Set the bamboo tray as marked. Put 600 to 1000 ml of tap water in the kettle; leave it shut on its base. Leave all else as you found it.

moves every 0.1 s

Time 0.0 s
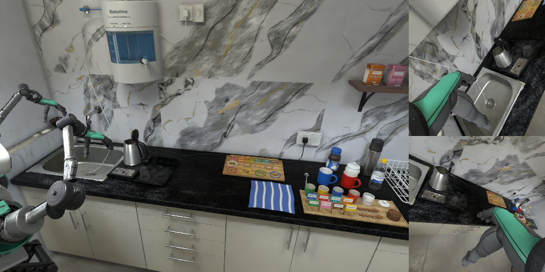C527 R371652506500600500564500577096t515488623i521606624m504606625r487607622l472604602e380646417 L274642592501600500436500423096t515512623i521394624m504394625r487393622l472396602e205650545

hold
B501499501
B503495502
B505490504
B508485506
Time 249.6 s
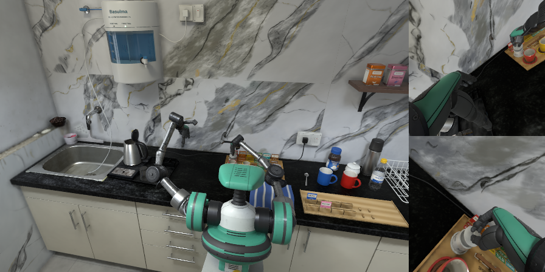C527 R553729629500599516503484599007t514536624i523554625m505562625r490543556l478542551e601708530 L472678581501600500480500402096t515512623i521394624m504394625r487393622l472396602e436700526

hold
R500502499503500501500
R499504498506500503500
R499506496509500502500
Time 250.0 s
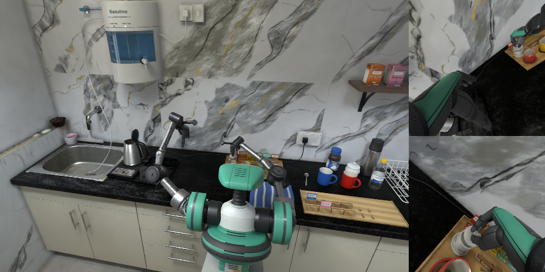C527 R553730629498598521504479598007t514536624i523554625m505562625r490543556l478542551e604709530 L472678581501600500480500402096t515512623i521394624m504394625r487393622l472396602e436700526

R499506496510500501500
R499506496507500500500
R499505497
R499502497499500500500
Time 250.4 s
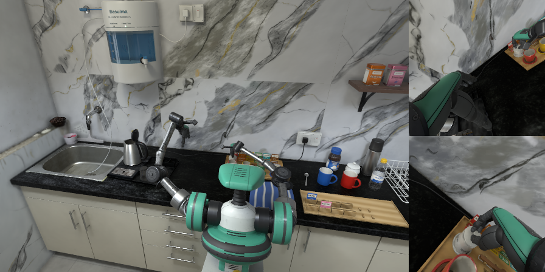C527 R553733628498596529504471596007t514536624i523554625m505562625r490543556l478542551e611711529 L472678581501600500480500402096t515512623i521394624m504394625r487393622l472396602e436700526

R500501496495500500500
R500501500489500500500
R501502504485500501500
R500502505488499501500
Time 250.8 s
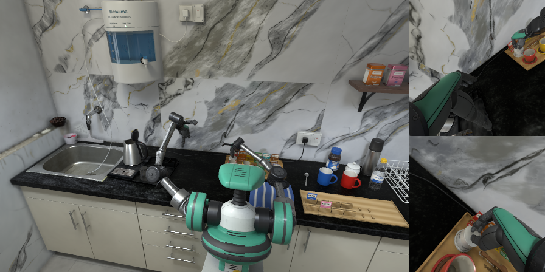C527 R553733628497599514504486599007t514536624i523554625m505562625r490543556l478542551e605710530 L472678581501600500480500402096t515512623i521394624m504394625r487393622l472396602e436700526

R500501503e486493500
R500500501e496494499
hold
hold
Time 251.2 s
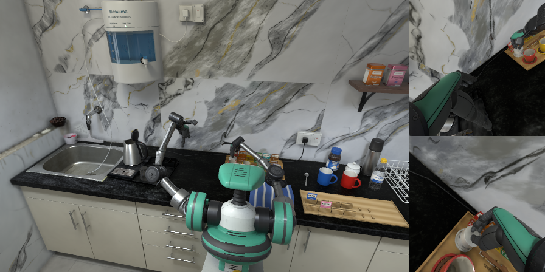C527 R553734628497599512504488599007t514536624i523554625m505562625r490543556l478542551e601708530 L472678581501600500480500402096t515512623i521394624m504394625r487393622l472396602e436700525

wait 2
Rt500504499m500496499
Rt500499500m500499500
Ri500501500m500501500
Rt500499500i500502500m500502500
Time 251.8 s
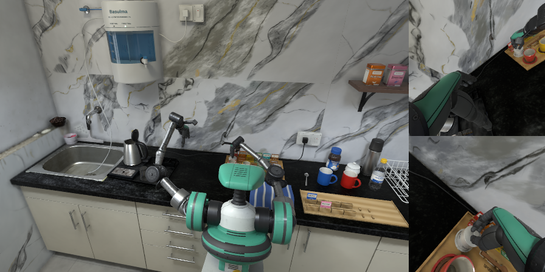C527 R553734628497599512504488599009t514534625i523554625m505563625r490543556l478542551e601708530 L472678581501600500480500402096t515512623i521394624m504394625r487393622l472396602e436700525

Rt500498500i500503500m500502500
Rt500497500i500504500m500503500
Rt500491500i500512501m500508500r500499504l500499501
Rm500506500l500498505
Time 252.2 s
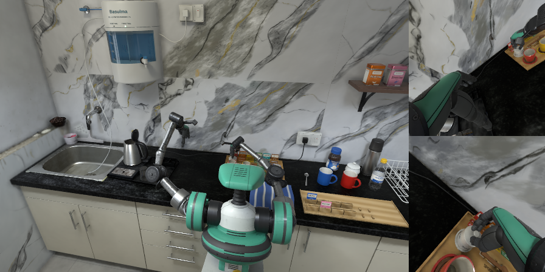C527 R553734628497599512504488599018t514530625i523560625m505567625r490543557l478541551e601709530 L472678581501600500480500402096t515512623i521394624m504394625r487393622l472396602e436700525

Rt501495500m501502500r500497504l500499504
Rm501498500r500499505
Rr500499505l500500502
Rr500500504
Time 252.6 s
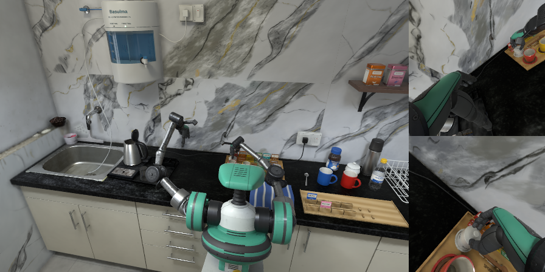C527 R553734628497599512504488599028t515525625i523568626m506569625r490540564l478540556e601708530 L472678581501600500480500402096t515512623i521394624m504394625r487393622l472396602e436700525

R500494499 L505501498
R500485499r500500501l501500502 L513504495500501500500
R504475496500501500500r500500501 L526507490501503500500
R510470490500502500500 L538510485502505499500
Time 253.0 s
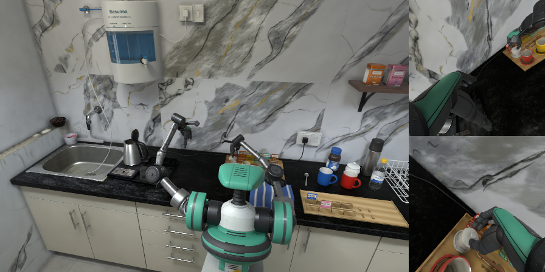C527 R553729628497599512504488599028t515525625i523568626m506568625r490540566l479540558e600706529 L477680580500600501479501402096t515512623i521394624m504394625r487393622l472396602e436701526

R521473481499504500500l500500501 L547512482502505499500e500500500
R532484470498506500500l500499501 L551514481501506499500e502496500
R540493462498507500500 L553514480501506499500e505495503
R543497459498507500500 L554515480501506499500e509496508
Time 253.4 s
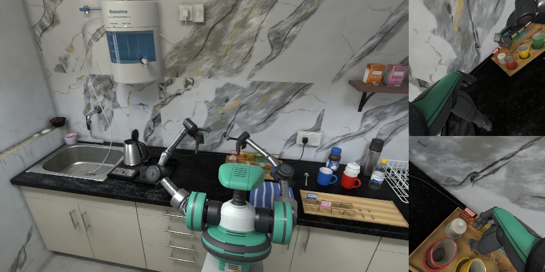C527 R564722617498599511511489599028t515525625i523568626m506568625r490540566l479539559e616703526 L496685572501600503471503404096t515512623i521394624m504394625r487393622l472396602e437700526

R543498459497508500500 L554515480502506499500e512495510
R543498459497508500500e547498477 L553515480502506499500e515494512
R542497459497508500500e544498474 L553515480501506499500e518492513
R543496459497508500500e541498472 L553515480501506499500
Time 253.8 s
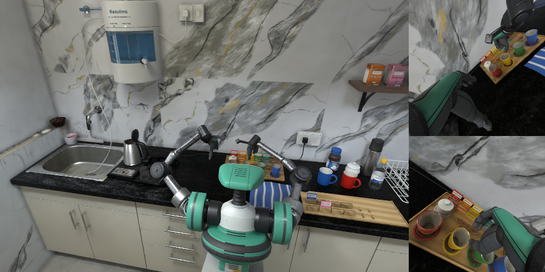C527 R581720601499600509522491597028t515525625i523568626m506568625r490540566l479539559e636702517 L518691565502600506464506407096t515512623i521394624m504394625r487393622l472396602e443698531

R543498458497507500500 L551515481502505499500
R543497459497507500500 L548514482502505499500
R542497459497508500500 L541512485501505499500
R542497459497508500500 L532509488
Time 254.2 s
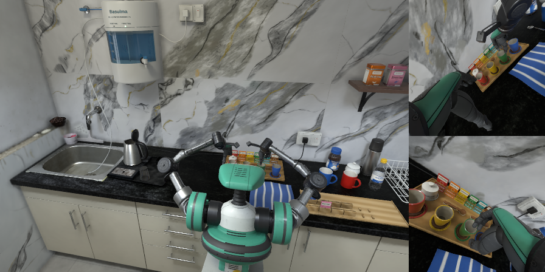C527 R598720585499600507532494595028t515525625i523568626m506568625r490540566l479539559e650704505 L537697558503600508457508410096t515512623i521394624m504394625r487393622l472396602e452695536

R542497459497508500500e528505465 L519505493500502499500
R542497459497508500500e526504462 L508502496
R542497459497508500500
R542498459497507500500 L499500500
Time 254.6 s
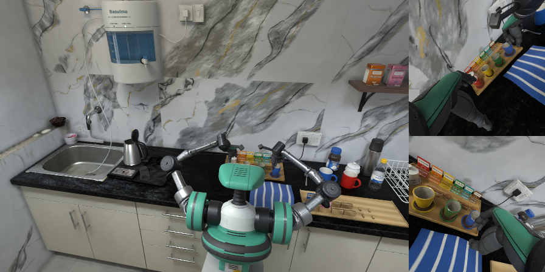C527 R614719569499600504542497591028t515525625i523568626m506568625r490540566l479539559e661707490 L542699556504600508456509411096t515512623i521394624m504394625r487393622l472396602e455694538

R542497461497507500500
R540497462497507500500
R534497468497506500500
R525498475498505499500
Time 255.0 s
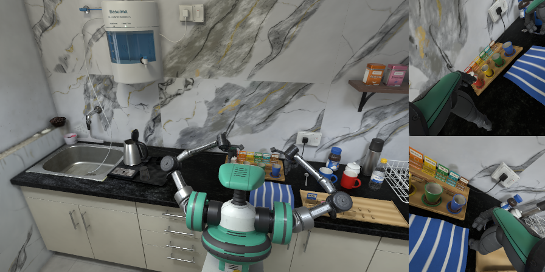C527 R630718554499600501550499587028t515525625i523568626m506568625r490540566l479539559e667711475 L542698556504600508456509411096t515512623i521394624m504394625r487393622l472396602e455694538

R515499485
R507500493
R502500499499500500500
hold
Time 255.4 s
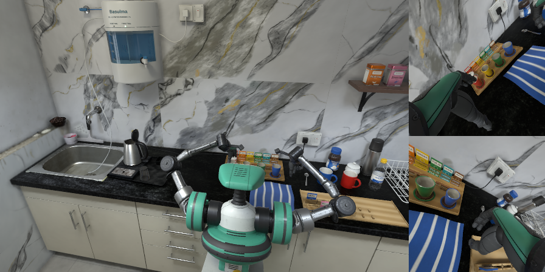C527 R634717550500600500552500585028t515525625i523568626m506568625r490540566l479539559e668712471 L542698556504600508456509411096t515512623i521394624m504394625r487393622l472396602e455694538

hold
hold
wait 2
R499500500
hold
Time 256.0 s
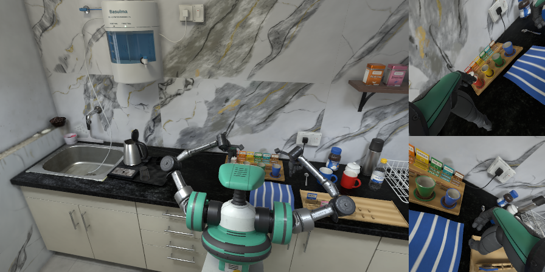C527 R634717550500600500552500585028t515525625i523568626m506568625r490540566l479539559e668712472 L542698556504600508456509411096t515512623i521394624m504394625r487393622l472396602e455694538

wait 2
R500501500 L500500500
Re500495495 L500501500e498497498
Re500492493 Le496494496
R500499499e500488491 Le495491495
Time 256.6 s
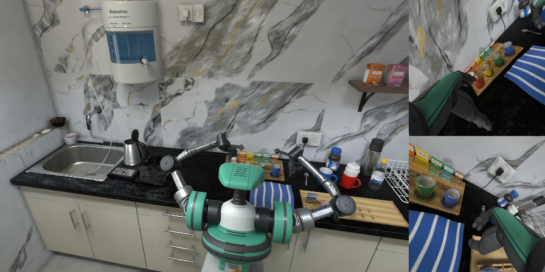C527 R634718550500600500552500585028t515525625i523568626m506568625r490540566l479539559e668710470 L542699556504600508456509411096t515512623i521394624m504394625r487393622l472396602e454693537

R500501499e500487490 Le494490495
Re500484488 L500501500e493487493
Re500482488 Le492485492
Re500481488 Le492484492
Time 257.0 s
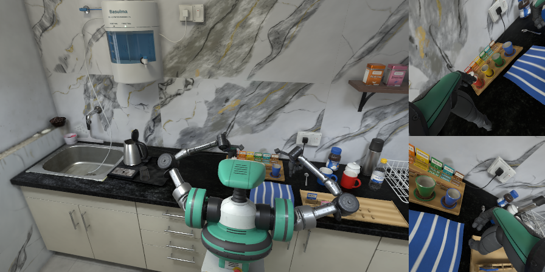C527 R634718550500600500552500585028t515525625i523568626m506568625r490540566l479539559e668705466 L542699556504600507456509411096t515512623i521394624m504394625r487393622l472396602e451688535

Re499478487 Le492483491
Re499478488 Le493483491
R500501499e499480489 Le494484492
Re499481491 L500499500e494484492
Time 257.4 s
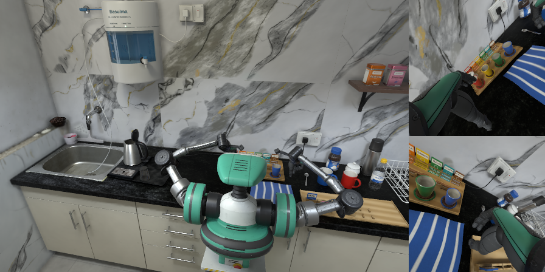C527 R634718550500600500552500585028t515525625i523568626m506568625r490540566l479539559e667696462 L542699556504600508456509411096t515512623i521394624m504394625r487393622l472396602e448681531

Re499482492 Le495486493
R500500500e499485494 Le496488494
R500498500e499487495 L500499500e497489495
Re499490496 Le498491496
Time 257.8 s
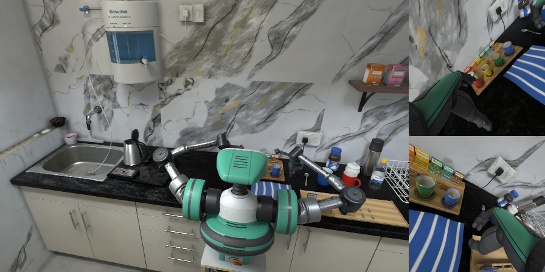C527 R634718550500600500552500585028t515525625i523568626m506568625r490540566l479539559e667690459 L542699556504600507456508411096t515512623i521394624m504394625r487393622l472396602e447676529

L500498500501500500500
hold
hold
R500498500
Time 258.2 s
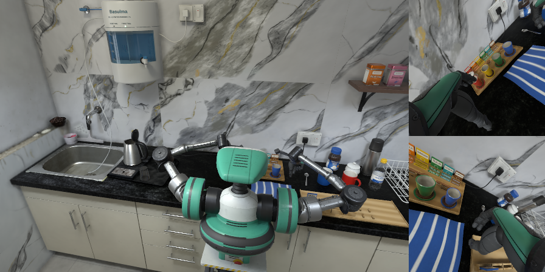C527 R634718550500600500552500585028t515525625i523568626m506568625r490540566l479539559e667688458 L542699556504600508456509411096t515512623i521394624m504394625r487393622l472396602e446675528

hold
hold
hold
R500499501501501500500
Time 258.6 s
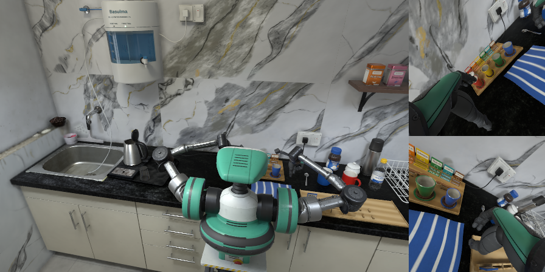C527 R634718550500600500552500585028t515525625i523568626m506568625r490540566l479539559e667688458 L542699556504600508456509411096t515512623i521394624m504394625r487393622l472396602e446674528

R501499505503502502500
R502499511506503504500
R505498518510504507500
R507497526513506509500
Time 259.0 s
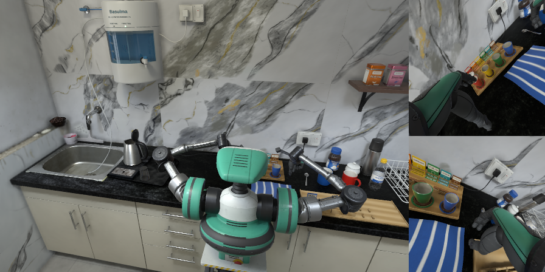C527 R634717554495600507555497583028t515525625i523568626m506568625r490540566l479539559e667689458 L542699556504600508456509411096t515512623i521394624m504394625r487393622l472396602e446674528

R511496532517508512500e501500497
R513494536520509514500
R516491538523509516500
R519490539525509518500
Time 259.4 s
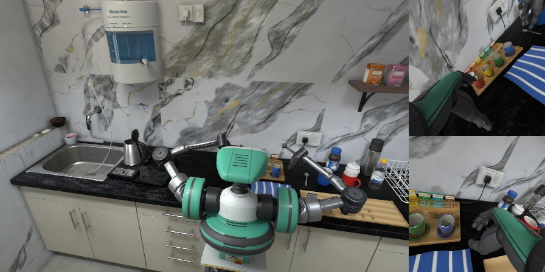C527 R638715569479592533566488574028t515525625i523568626m506568625r490540566l479539559e667690457 L542699556504600508456509411096t515512623i521394624m504394625r487393622l472396602e446674528

R522487538527508519500e501505495
R525486534527507520500e501503494
R525484529527504521500e501503492
R525486522526501521500e501505493
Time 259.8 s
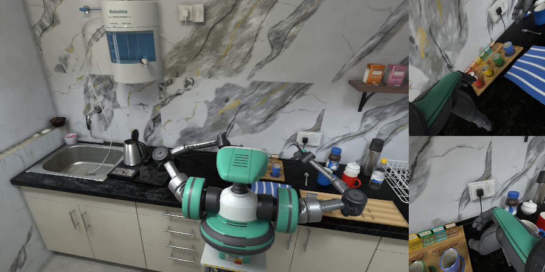C527 R647709585462566564576483563028t515525625i523568626m506568625r490540566l479539559e668692455 L542699556504600508456509411096t515512623i521394624m504394625r487393622l472396602e446674528

R524487515524498521500e501505492
R522490508522495520500e501505493
R519493502519492519500e501505493
R515497495516490518500e501506494
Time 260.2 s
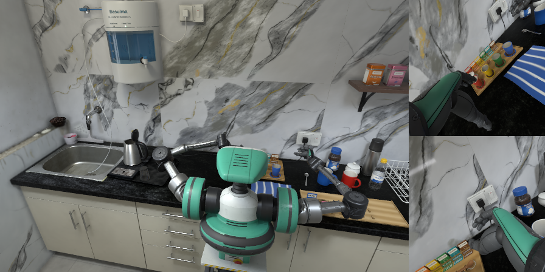C527 R655704589444532576577485563028t515525625i523568626m506568625r490540566l479539559e668693453 L542699556504600508456509411096t515512623i521394624m504394625r487393622l472396602e446674528

R513499490512488517500
R509502486509487515500
R507504483506487514500
R505508482503488512500
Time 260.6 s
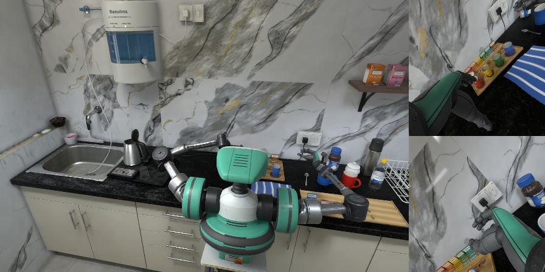C527 R658704584427508568568492573028t515525625i523568626m506568625r490540566l479539559e668695450 L542698556504600508456509411096t515512623i521394624m504394625r487393622l472396602e446674528

R504508483501488510500
R502507485501490508500
R501506488500492506500
R501504492499494504500
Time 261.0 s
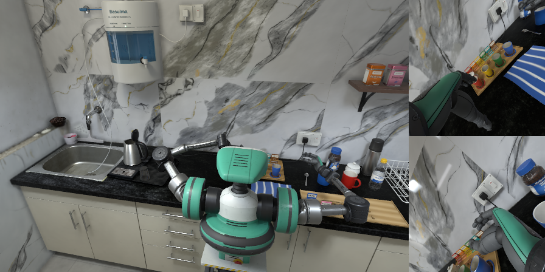C527 R659706578418498557557498582028t515525625i523568626m506568625r490540566l479539559e668695449 L542698556504600508456509411096t515512623i521394624m504394625r487393622l472396602e446674528

R500502495
R500500498500499501500
hold
R500499500
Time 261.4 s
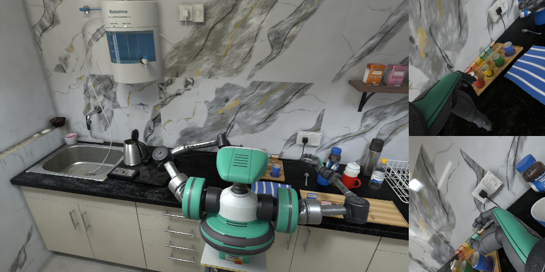C527 R659707576417497555555500583028t515525625i523568626m506568625r490540566l479539559e668695449 L542698556504600508456509411096t515512623i521394624m504394625r487393622l472396602e446674528

hold
Ri501501500
Rt509505500i501508500m500503501
Rt535521494i503532498m500516504r500498510l501499503
Rt549540480i503553488m500546501r497519544l498504523
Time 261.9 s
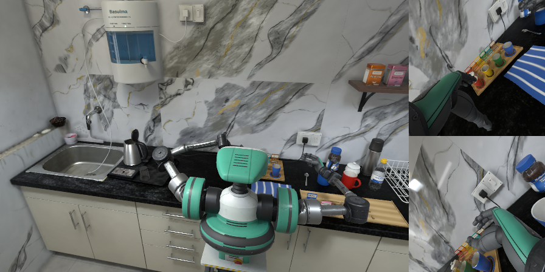C527 R659707576417497555555500583030t529532625i525580626m507574627r490539569l479538560e668695449 L542698556504600508456509411096t515512623i521394624m504394625r487393622l472396602e446674528

Rt539554464i502559475m498571482r492568550l490534544
Rt506558456m498559476r493600519l484572529
Rt489540468r496581486l483573503
Rt493518484i500508492m499513488r500530486l489544485
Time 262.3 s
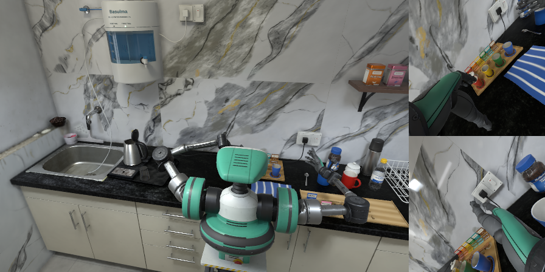C527 R659707576417497555555500583030t563598579i527638602m505647608r483633609l463604600e668695449 L542698556504600508456509411096t515512623i521394624m504394625r487393622l472396602e446674528

Rt496505495i499499500m500505496r500506495
Rt501500500i498478511m500488508r501493505l499504495
Rt502496503i497454512m500459516r502474510l502490506
Rt502496505i498451502m500447509r503453507l505468509
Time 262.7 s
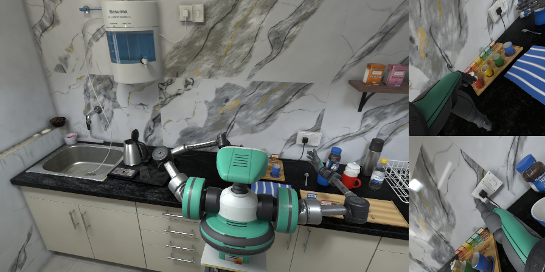C527 R659707576417497555555500583007t560601576i525615612m505632616r484627611l461616591e668695449 L542698556504600508456509411096t515512623i521394624m504394625r487393622l472396602e446674528

Rt503496503i499466493m500454496r503452496l506460504
Rt504497501m500474493r502472493l504468496
Rt503497501l502484495
Rt501498501m500496498r500497497
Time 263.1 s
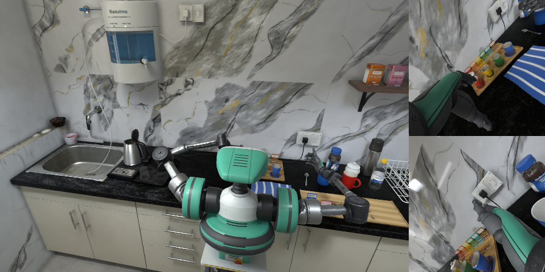C527 R659707576417497555555500583000t564596579i523581605m505586612r487581608l468573594e668695449 L542698556504600508456509411096t515512623i521394624m504394625r487393622l472396602e446674528

Rt500499501l501496497
hold
Li501500500m501500500r500516501l500505502
Li502500500r500543492l502529507
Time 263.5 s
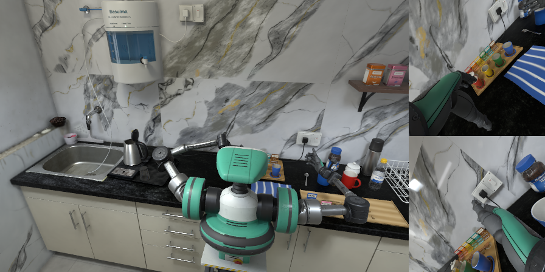C527 R659707576417497555555500583000t564595580i523581605m505584611r487579605l469569591e668695449 L542698556504600508456509411096t515512623i522395624m505394625r487405623l472400604e446674528

Li502500500m502500500r502561465l506557491
Lr503546448l507557463
Ll504530455
Lr501503482l500506469
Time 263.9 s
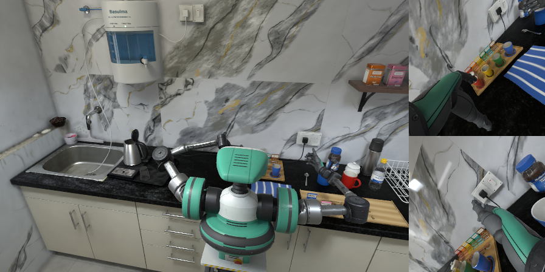C527 R659707576417497555555500583000t564595580i523581605m505584611r487579605l469569591e668695449 L542698556504600508456509411096t515512623i523394624m506394625r490461571l478462567e446674528

Ll500500491
Lr500499496l501500496
B500502500
Lr500500498 B500505500
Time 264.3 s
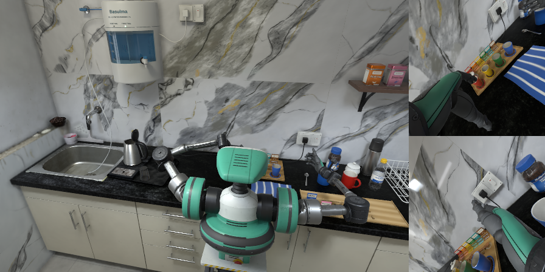C527 R659707576417497555555500583000t564595580i523581605m505584611r487579605l469569591e668695449 L542698556504600508456509411096t515512623i523394624m506394625r490460567l479461560e446674528

Lr500500499 B500510500
B500514500
B500519500
B500523500
